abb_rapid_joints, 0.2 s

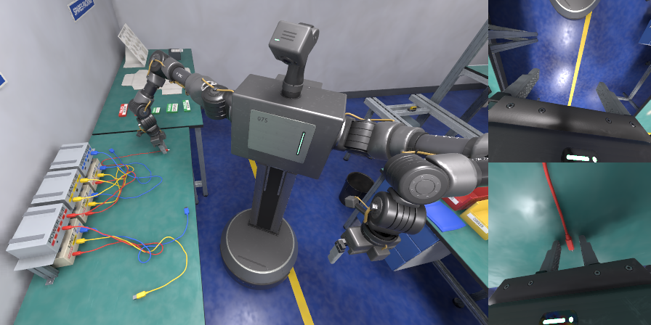R joints 77 119 -128 98 -52 7 -58, -5 -647 15, -13 19 -97, -82 -57 0, 36. L joints 133 44 -117 133 -73 24 -156, 401 292 312, 0 0 -100, -49 87 0, 110. Torso joints 788. Camera 735 77 883, -67 -22 -71, -35 93 5
T_ROB_R: MoveAbsJ [77.5,118.9,-127.9,97.9,-51.9,7.0,-58.3], vmax, fine, tool0;
T_ROB_R: g_MoveTo 35.7;
T_ROB_L: MoveAbsJ [132.9,44.4,-117.3,132.8,-73.0,24.4,-155.9], vmax, fine, tool0;
T_ROB_L: g_MoveTo 110.0;
Set_torso [787.8];

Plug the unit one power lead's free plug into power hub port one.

T_ROB_R: MoveAbsJ [77.4,119.0,-127.8,98.0,-51.9,7.0,-58.3], vmax, fine, tool0;
T_ROB_R: g_MoveTo 0.0;
T_ROB_L: MoveAbsJ [132.9,44.4,-117.3,132.8,-73.0,24.4,-156.0], vmax, fine, tool0;
